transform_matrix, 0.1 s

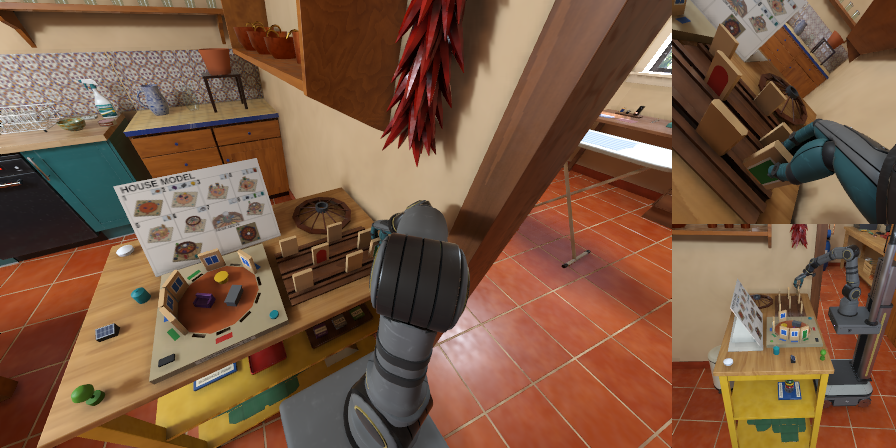R 407 -214 101, 3 1 -100, 100 4 3, 7, tips 13 31 106, 18 51 106, 4 51 106. Base. Camera 16 122 614, 68 -33 -65, -43 -90 0
matrix: -0.037 0.999 0.033 0.407 0.999 0.036 0.005 -0.214 0.004 0.033 -0.999 0.101; gripper: 0.007; thumb: 0.013 0.031 0.106; index: 0.018 0.051 0.106; middle: 0.004 0.051 0.106
base: 0.000 0.000 0.000

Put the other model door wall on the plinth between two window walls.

matrix: -0.049 0.998 0.033 0.411 0.999 0.049 0.005 -0.204 0.004 0.033 -0.999 0.149; gripper: 0.000; thumb: 0.013 0.044 0.101; index: 0.017 0.045 0.104; middle: 0.004 0.044 0.103
